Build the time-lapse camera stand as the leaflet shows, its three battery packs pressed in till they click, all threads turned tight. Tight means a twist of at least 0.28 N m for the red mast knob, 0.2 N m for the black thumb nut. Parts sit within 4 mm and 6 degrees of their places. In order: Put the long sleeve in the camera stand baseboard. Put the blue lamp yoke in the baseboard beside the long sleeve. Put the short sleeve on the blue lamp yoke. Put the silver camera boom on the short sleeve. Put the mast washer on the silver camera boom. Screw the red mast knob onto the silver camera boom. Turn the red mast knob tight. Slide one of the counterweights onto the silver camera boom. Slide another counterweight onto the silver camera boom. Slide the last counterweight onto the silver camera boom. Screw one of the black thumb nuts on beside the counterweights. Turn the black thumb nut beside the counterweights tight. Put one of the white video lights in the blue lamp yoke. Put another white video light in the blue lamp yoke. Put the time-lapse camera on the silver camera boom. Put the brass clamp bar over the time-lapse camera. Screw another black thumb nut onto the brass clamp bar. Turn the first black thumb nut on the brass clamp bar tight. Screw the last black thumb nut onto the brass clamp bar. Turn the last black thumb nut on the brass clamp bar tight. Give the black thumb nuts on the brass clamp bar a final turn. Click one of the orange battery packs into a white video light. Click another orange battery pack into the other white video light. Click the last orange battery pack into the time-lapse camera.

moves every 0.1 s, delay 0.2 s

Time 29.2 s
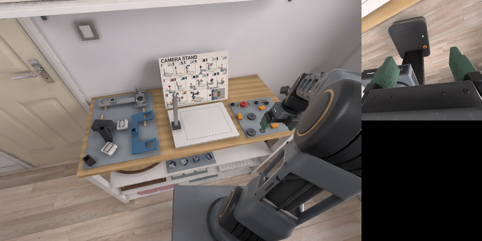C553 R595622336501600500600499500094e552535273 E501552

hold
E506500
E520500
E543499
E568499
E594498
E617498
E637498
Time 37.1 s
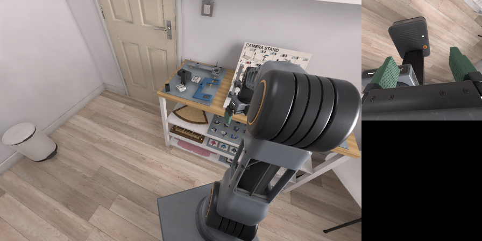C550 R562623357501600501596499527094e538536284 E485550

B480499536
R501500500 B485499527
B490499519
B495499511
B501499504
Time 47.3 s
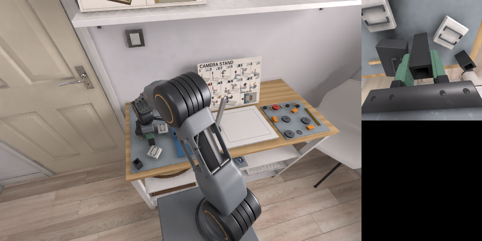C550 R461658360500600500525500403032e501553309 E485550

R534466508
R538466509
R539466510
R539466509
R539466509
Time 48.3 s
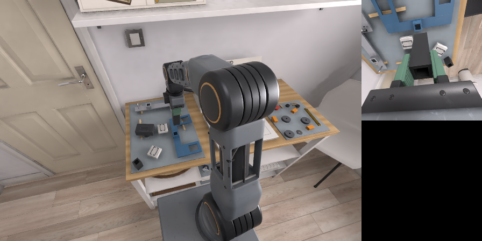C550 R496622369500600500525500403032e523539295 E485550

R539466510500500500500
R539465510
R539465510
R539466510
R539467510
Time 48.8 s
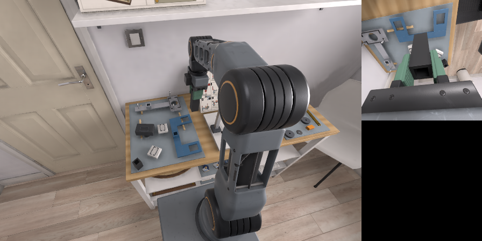C550 R518603374500600500525500403032e530537291 E485550

R541472511
R543479511
R541491510
R536500509
R524505506
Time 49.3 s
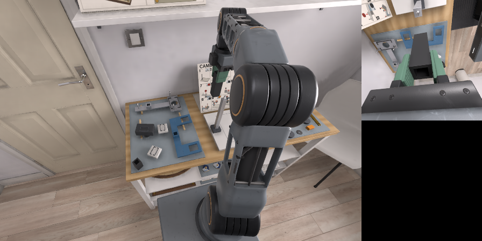C550 R540587379500600500525500403032e535539295 E485550

R513506503
R504504501
R501501500
R500500500
hold
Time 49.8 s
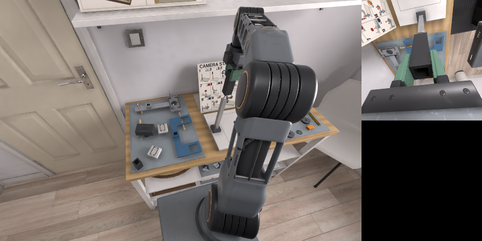C550 R552589382500600500525500403032e538540299 E485550

hold
R499502500
R498505500
R497510499501501500500
R497515499
R498516500
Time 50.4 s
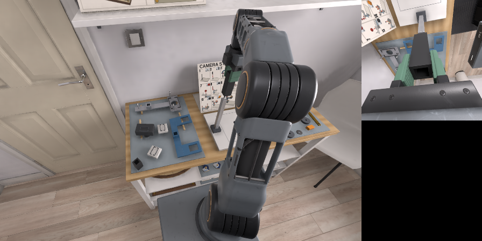C550 R551591382500600500525500403032e538540298 E485550

R499515500
R500512500
R500508500
R500505500
R499503500
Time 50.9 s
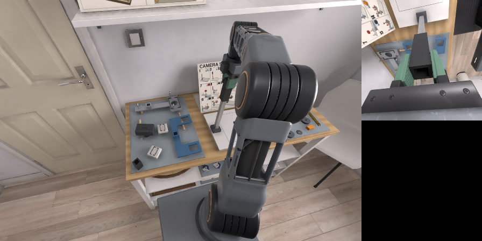C550 R551598382501600501524501403032e537540298 E485550

hold
hold
hold
R500504500500500499508
R501509501501500498500
R502515501502500493500
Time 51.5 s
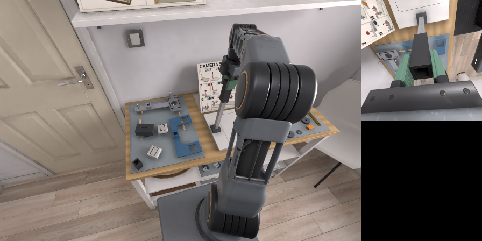C550 R551599382501600501524501403032e537540298 E485550

R503519501503500488500
R502521501504500485500
R502521501504500483500
R503521501504500482500
R503521501505500481500
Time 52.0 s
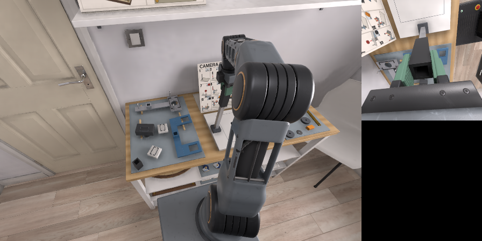C550 R551608382516599505524500403032e536540298 E485550

R502520500505500481500
R502519500504500482500
R502519501504500482500
R502519501504500482500
R502519501505500482500
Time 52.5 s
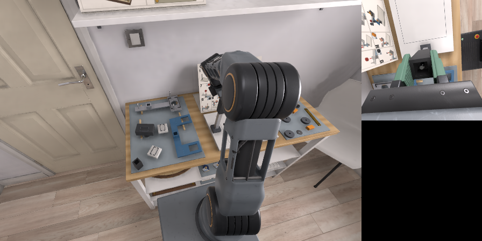C550 R552619383548587512524500403032e532540299 E485550

R502520501505500483500
R501522501504500486500
R501525501502500490500
R501529500501500494500
R501532500
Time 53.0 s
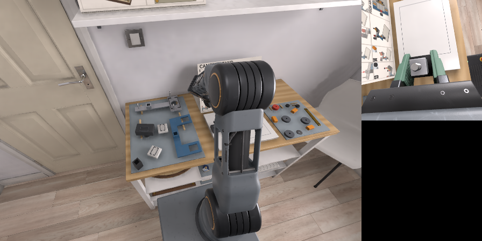C550 R553630383572567518524501403032e527545307 E485550

R500532501
R500530501
R500523500
R500515500
hold
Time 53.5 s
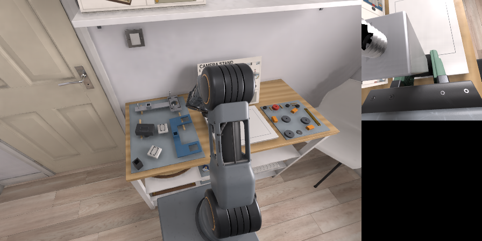C550 R553647383575563519524500403032e525552318 E485550

R500504500
hold
hold
R501503500500500500516
hold
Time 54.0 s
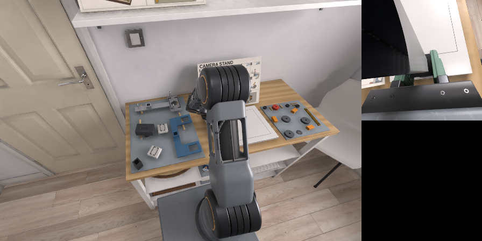C550 R553650383575563519524500403032e524554320 E485550

hold
hold
R500500500
hold
R497498500
